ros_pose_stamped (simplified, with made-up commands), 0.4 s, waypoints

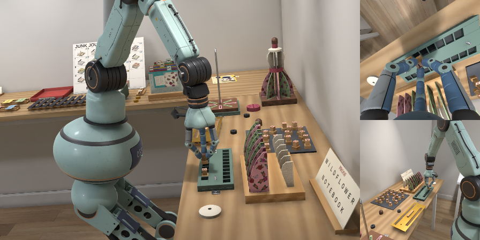R 339 -301 76, 0 1 -100, 82 57 1, 11, tips 0 -14 148, 11 7 148, -12 8 148. Base. Camera 525 -1549 604, -18 93 -31, 98 16 -11
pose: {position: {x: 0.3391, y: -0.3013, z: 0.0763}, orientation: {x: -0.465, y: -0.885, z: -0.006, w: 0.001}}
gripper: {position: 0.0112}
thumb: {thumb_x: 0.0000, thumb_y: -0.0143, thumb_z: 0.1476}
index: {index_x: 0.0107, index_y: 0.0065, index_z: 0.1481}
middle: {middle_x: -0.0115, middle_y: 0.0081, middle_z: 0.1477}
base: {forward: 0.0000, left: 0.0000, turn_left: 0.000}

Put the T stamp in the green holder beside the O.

pose: {position: {x: 0.3384, y: -0.3099, z: 0.0626}, orientation: {x: -0.469, y: -0.883, z: -0.003, w: 0.001}}
gripper: {position: 0.0000}
thumb: {thumb_x: 0.0000, thumb_y: -0.0076, thumb_z: 0.1446}
index: {index_x: 0.0090, index_y: 0.0060, index_z: 0.1475}
middle: {middle_x: -0.0033, middle_y: -0.0009, middle_z: 0.1422}
base: {forward: 0.0000, left: 0.0003, turn_left: 0.000}
